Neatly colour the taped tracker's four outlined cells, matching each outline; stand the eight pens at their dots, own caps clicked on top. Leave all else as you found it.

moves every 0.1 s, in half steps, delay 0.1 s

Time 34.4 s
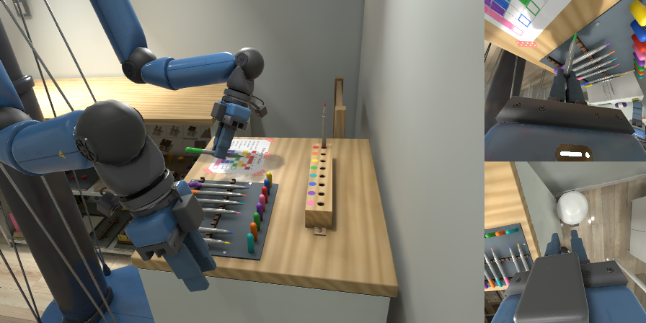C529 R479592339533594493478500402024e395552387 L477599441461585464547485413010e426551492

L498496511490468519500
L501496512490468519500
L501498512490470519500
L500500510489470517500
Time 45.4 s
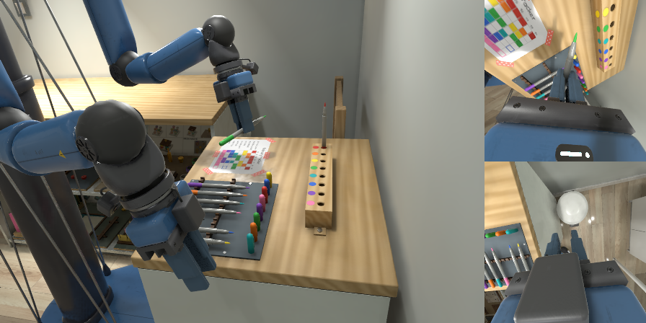C529 R479592339533594493478500402024e395552387 L497584443522593471562464431010e416553496

L531498493518508469500
L531498493520508469500
L529498493520508471500
L529496491518508471500
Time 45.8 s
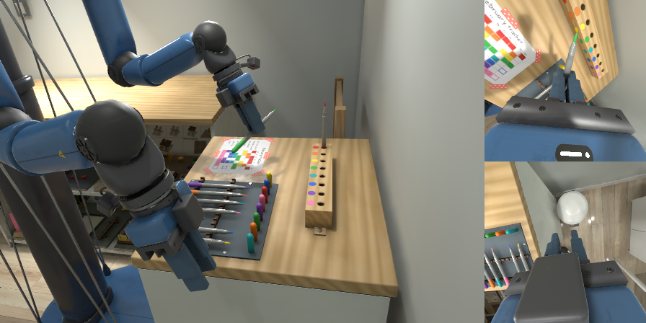C529 R479592339533594493478500402024e395552387 L503584441539590481551462423010e415553495

L531496491518508469500
L531496491520508469500
L529496491520508471500
L531494491518508471500
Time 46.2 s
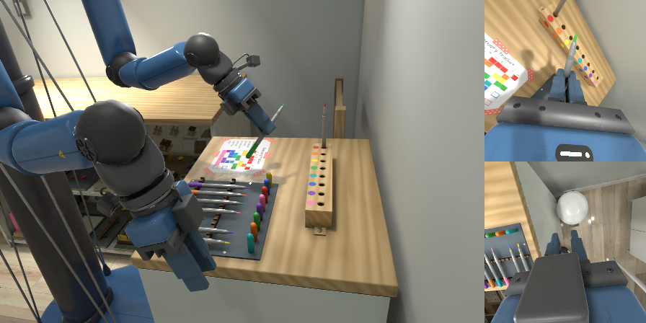C529 R479592339533594493478500402024e395552387 L511583439560579492535465413010e415553494

L533494492518508469500
L535494492518508469500
L541494489518510471500
L546494487520510471500
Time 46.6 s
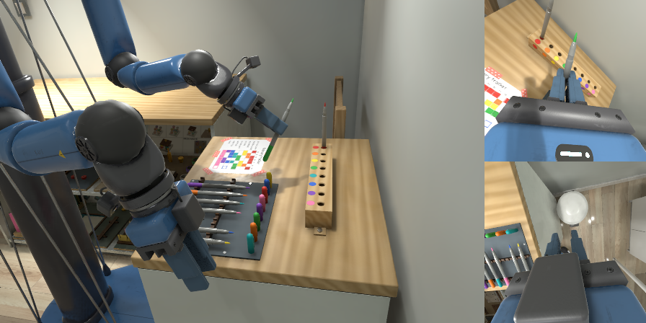C529 R479592339533594493478500402024e395552387 L518582437576565498522471407010e415553492

L551492489520508469500
L553492488518508469500
L553492488518508471500
L549494491518508471500
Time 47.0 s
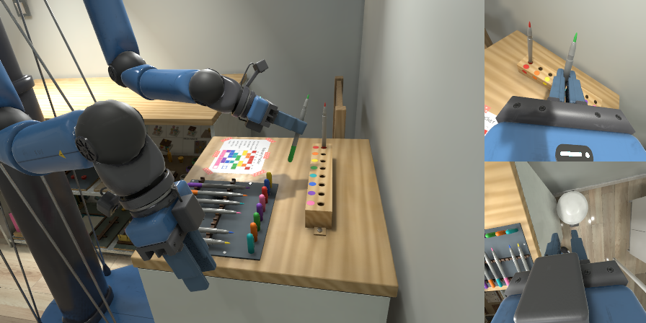C529 R479592339533594493478500402024e395552387 L530581434589546501510482402010e418552489

L543496492518508471500
L536502494517508474500
L529508493515506476500
L521514495512506481500
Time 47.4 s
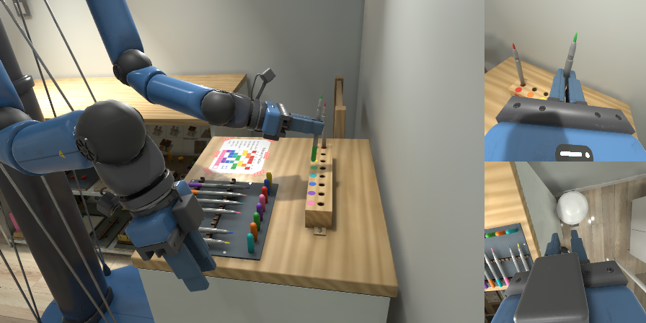C529 R479592339533594493478500402024e395552387 L539581433597526500502494400010e423550485

L514514497509504486500
L506512499506502490500
L502506500
hold
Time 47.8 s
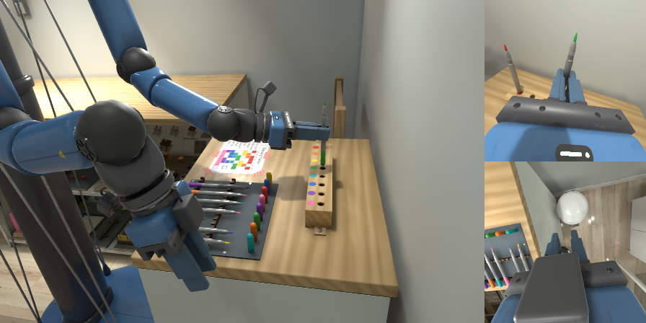C529 R479592339533594493478500402024e395552387 L542584432599517499499500400010e427549482

L498500500
hold
L500500500
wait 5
L498502500
L498508500
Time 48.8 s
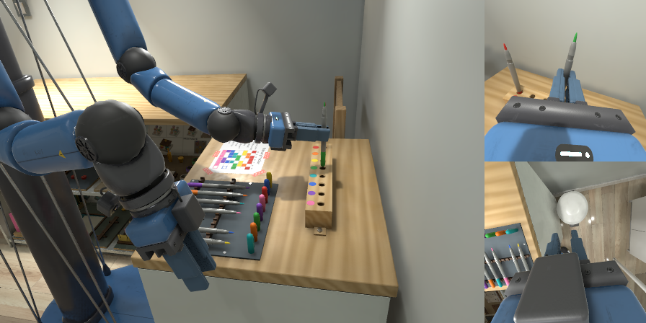C529 R479592339533594493478500402024e395552387 L542584432599517499499500400010e427549482

L498514500
L500516498
L500512500
L500508500
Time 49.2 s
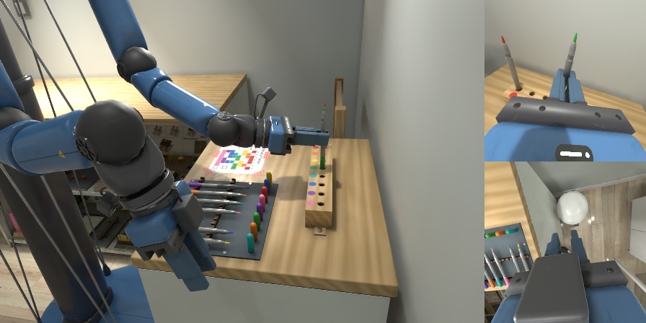C529 R479592339533594493478500402024e395552387 L542587432599517499499500400010e427549482

hold
hold
hold
hold
L500508500
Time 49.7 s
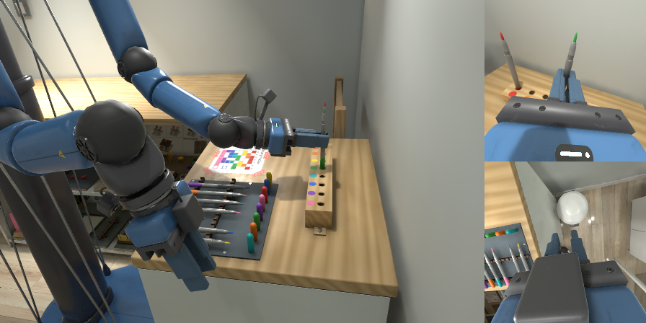C529 R479592339533594493478500402024e395552387 L542588432599517499499500400010e428548481

L500518500
L500524500
L500528500
L498522500
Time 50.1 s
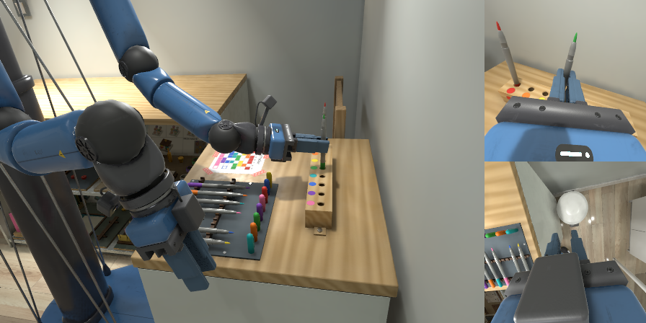C529 R479592339533594493478500402024e395552387 L542591432599517499499500400010e429548480

L500510500500500500512
L500504500
hold
hold
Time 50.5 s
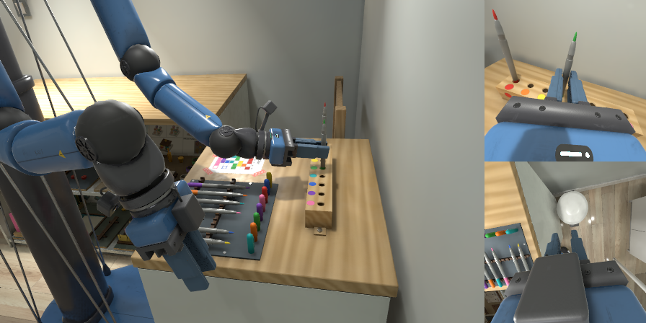C529 R479592339533594493478500402024e395552387 L542594432599517499499500400021e431547479

hold
hold
L498498500
L492498502
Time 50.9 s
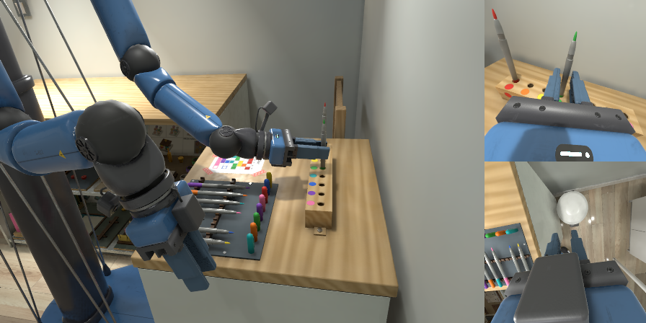C529 R479592339533594493478500402024e395552387 L542594432599517499499500400022e431547479

L482496502501502504500
L464492502501502514500
L447490502504502526500
L438490500505504532500
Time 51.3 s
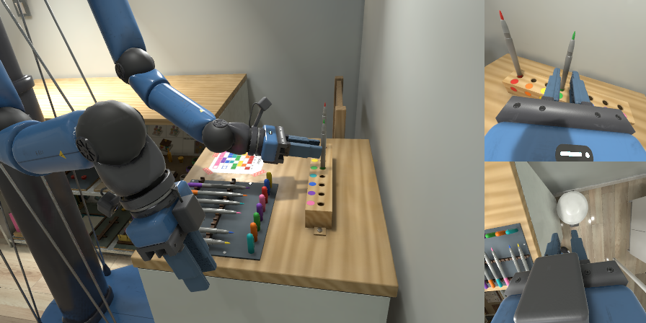C529 R479593339533594493478500402024e395552387 L536594432597524499498501400022e426549482

L438492496504504534500
L442496487504504534500
L443502474504504536500
L443506464506504536500
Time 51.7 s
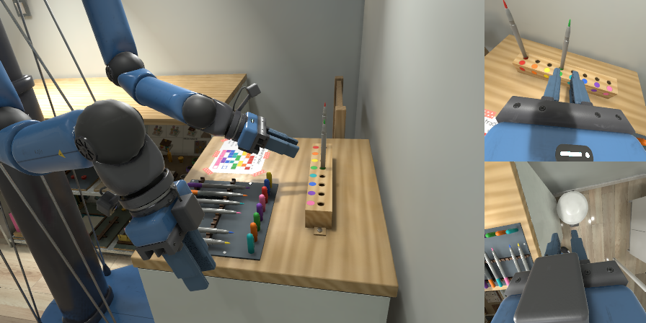C529 R479592339533594493478500402024e395552387 L524592431589545497495503400022e417552489

L441506456506504536500
L438506453504504536500
L438506451504504536500
L438506451504504536500
